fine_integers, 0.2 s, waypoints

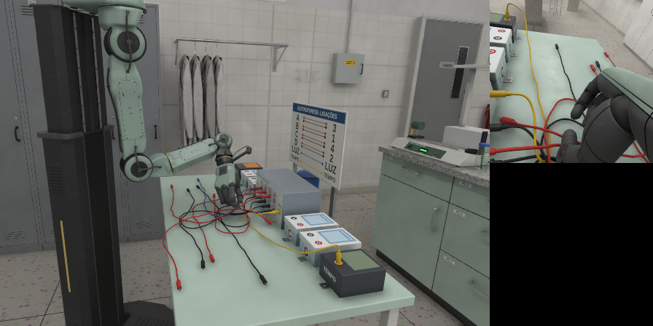R 448 100 64, 37 -2 -93, -3 -100 1, 9, tips 22 36 129, 23 76 131, 8 52 89, -13 48 80. Base. Camera 680 -1023 528, -18 95 -25, 98 20 3
44763,10028,6428,30718,-486,5967,903,2237,3610,12897,2345,7631,13072,808,5215,8926,-1328,4848,7991,0,0,0

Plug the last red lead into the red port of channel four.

44637,11011,5404,30920,-109,5637,910,2169,3549,12883,2341,7609,13070,804,5232,8884,-1330,4847,8000,2,-3,2
